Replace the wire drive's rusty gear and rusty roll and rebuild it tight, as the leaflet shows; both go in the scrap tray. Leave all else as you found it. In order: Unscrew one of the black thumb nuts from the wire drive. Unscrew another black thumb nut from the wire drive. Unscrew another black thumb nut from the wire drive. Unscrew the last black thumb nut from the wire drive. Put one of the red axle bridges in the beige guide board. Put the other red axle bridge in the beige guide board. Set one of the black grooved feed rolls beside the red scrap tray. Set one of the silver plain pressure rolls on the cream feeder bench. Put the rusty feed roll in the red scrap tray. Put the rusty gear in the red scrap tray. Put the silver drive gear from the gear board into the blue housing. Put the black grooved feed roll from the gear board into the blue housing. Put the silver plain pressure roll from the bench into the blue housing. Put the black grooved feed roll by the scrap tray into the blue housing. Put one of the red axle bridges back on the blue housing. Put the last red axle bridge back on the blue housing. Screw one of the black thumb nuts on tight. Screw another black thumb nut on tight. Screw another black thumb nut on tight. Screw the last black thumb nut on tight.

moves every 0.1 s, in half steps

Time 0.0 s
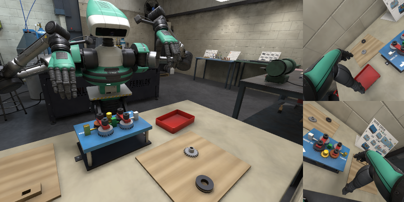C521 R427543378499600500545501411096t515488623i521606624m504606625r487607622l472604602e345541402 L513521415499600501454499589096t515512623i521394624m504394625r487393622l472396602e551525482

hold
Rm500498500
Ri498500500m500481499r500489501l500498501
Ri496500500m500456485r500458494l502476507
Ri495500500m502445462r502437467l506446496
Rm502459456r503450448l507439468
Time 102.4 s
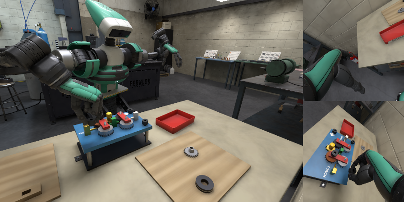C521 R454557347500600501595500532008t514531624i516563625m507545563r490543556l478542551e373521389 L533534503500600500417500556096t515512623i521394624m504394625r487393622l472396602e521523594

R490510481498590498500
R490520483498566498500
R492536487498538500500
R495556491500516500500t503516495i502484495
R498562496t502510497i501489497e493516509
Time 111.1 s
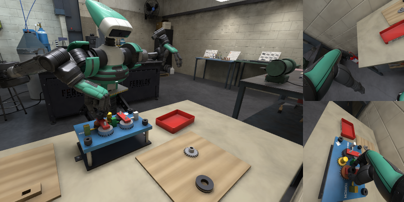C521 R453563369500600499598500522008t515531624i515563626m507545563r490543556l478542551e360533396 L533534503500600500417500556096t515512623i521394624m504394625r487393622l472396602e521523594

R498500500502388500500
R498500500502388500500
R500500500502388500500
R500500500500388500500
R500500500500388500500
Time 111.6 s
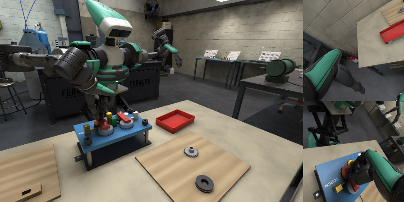C521 R454563369502600501521499598008t514531624i517563626m507545563r490543556l478542551e381516386 L534534503500600500417500555096t515512623i521394624m504394625r487393622l472396602e521523594

R500500500500388502500
R500500500498390502500
R498500500498398500500e558464499
R498498500500434500500e537462504
R498498498500474502500t504518494
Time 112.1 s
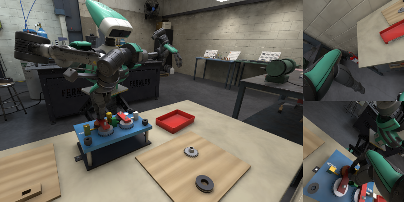C521 R454563369501600501437500578008t514530624i517563626m507545563r490543556l478542551e398508384 L534534503500600500417500556096t515512623i521394624m504394625r487393622l472396602e521523594

hold
R498500500500500500500
hold
Rt503515495i501484494
R500500498500506500500t501506498i500494498
R500500500500518500500t499500500i501501500
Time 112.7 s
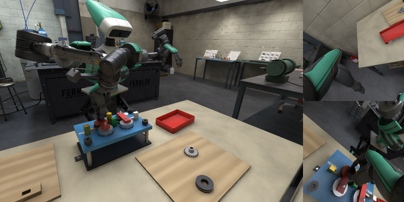C521 R454563369501600502436499577009t515530624i516562625m507545562r490543556l478542551e398507384 L533534503500600500417500556096t515512623i521394624m504394625r487393622l472396602e521523594

R500500500498552500500t500499500i501501500
R498500500500588498500t501498500i501502500
R498500500500606498500t501498500i500502500
R498498500500610498500t501496500i500504500m500500501r500500501l500500501
R500498500502612500500i499504500m500499505r500498504l500498504
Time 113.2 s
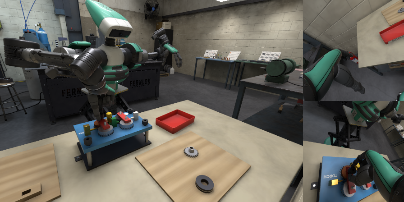C521 R453563369501600500506500600014t515526624i517567626m507545563r490543556l478542551e385514385 L533534503500600500417500556096t515512623i521394624m504394625r487393622l472396602e521523594

R500498500502612498500m500499506r500499503l500499503
R500498502500612498500i499501500m500500506r500498506l500499504
R500498502500612498500i499500500m500500506r500500504
R500498502500612498500m500500505r500500504l501498504
R500498500500612498500m500499503r500500502
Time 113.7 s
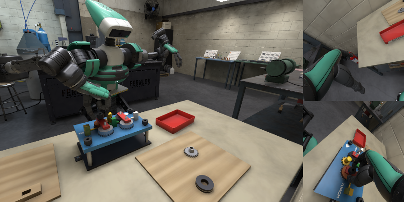C521 R453563369500600500588500547018t515524624i515570626m507544572r490541563l478540556e362529394 L533534503500600500417500556096t515512623i521394624m504394625r487393622l472396602e521523594

R500498500500610498500m500500502r500500502l501499503
R500498502498610498500r500500502e460532539
R500498502498612500500r500500502
R500496500498612500500r500499501e489504509
R500498500498610500500
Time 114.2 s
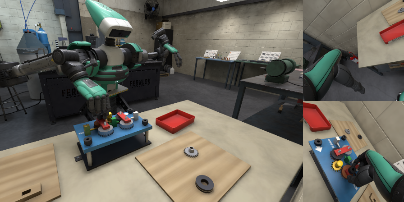C521 R453563369499600501586501449018t515524624i515570626m507544574r490541566l479539559e353535402 L533534503500600500417500556096t515512623i521394624m504394625r487393622l472396602e521523594

R502498500498610498500
R502498500498612500500
R502498500498612502500
R502498500498612502500
R502500500498610502500e601442448
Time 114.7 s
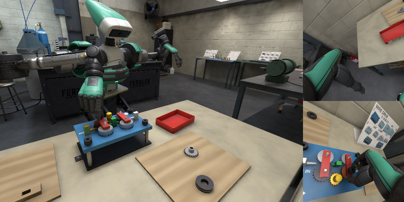C521 R453563369500600501501501400018t515524624i515570626m507544574r490540566l479539559e368524391 L533534503500600500417500556096t515512623i521394624m504394625r487393622l472396602e521523594

R502498500498606502500e600440461 Le498496502
R502498502500604502500e594434475
R500498502500604504500e587420488
R498498500500606504500e583416501
R498494498500580502500e557440506
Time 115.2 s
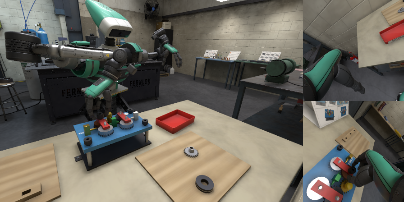C521 R454564370500600501419501442018t515524624i515570626m507544574r490540566l479539559e391506385 L533534503500600500417500555096t515512623i521394624m504394625r487393622l472396602e521523594

R500494498500536502500
R498498500500508502500
hold
Rt500501500i500498500
Rt500504500i500494500
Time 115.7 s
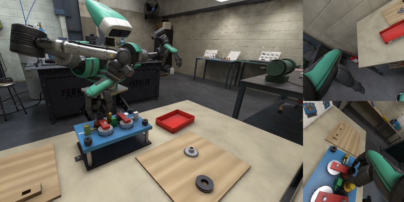C521 R453563369500600501410500456018t515524624i515569626m507544574r490540566l479539559e394503386 L533534503500600500417500556096t515512623i521394624m504394625r487393622l472396602e521523594

hold
R500498500t500504500i500494500
Rt500504500
Rt500504500i500499499
Rt501505499i501493498
Rt501512496i502485495m500500497r500500497l500500498
